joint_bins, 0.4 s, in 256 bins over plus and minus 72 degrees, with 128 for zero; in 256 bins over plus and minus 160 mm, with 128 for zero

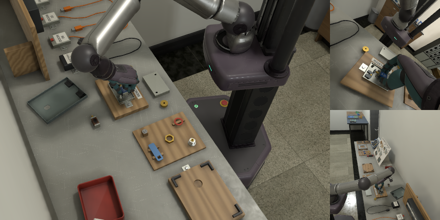R joints 7 63 67 69 -35 111 -144, 478 184 41, 0 0 -100, -95 -33 0, 13, tips 16 32 124, 22 60 125, 7 60 125, -10 43 56, -22 42 51. Torso joints 591. Base. Camera 526 983 1013, -14 -58 -80, -99 16 6

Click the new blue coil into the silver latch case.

128 128 128 128 128 128 128 47 128 120 130 128 132 129 128 133 129 128 128 128 128 128 128 128 128 128 128
